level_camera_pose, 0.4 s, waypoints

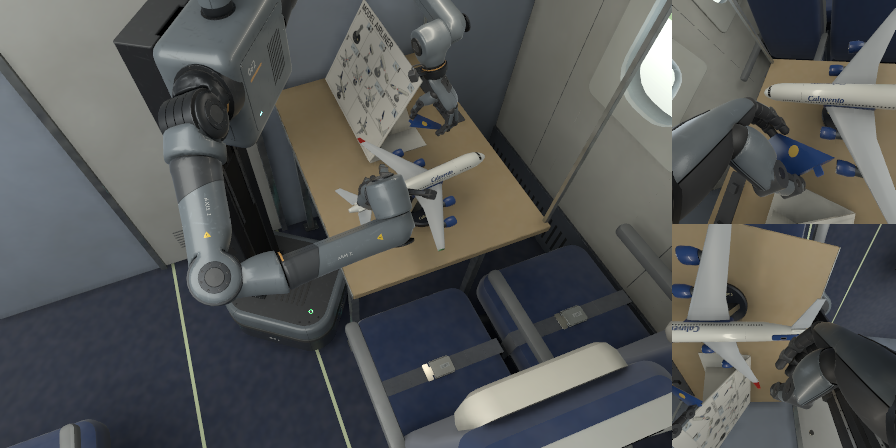R 51 838 678, 7 23 97, -32 93 -20, 19, tips 16 29 124, 25 65 125, 6 64 125, -13 40 66. L 191 887 894, -36 93 4, -87 -35 36, 65, tips 17 -6 123, 27 -85 125, 6 -91 124, -13 -42 58. Base. Camera 1939, -5 84 55, 100 6 0
R513710419507523597468593480019t500500500i500500500m500500500r500500500 L548722473464593504413465536065t500500500i500500500m500500500r500500500 B500500500

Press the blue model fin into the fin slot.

R524715440474515595477595478019m500500499 L532718464481598494413486547051t500493500m500506500
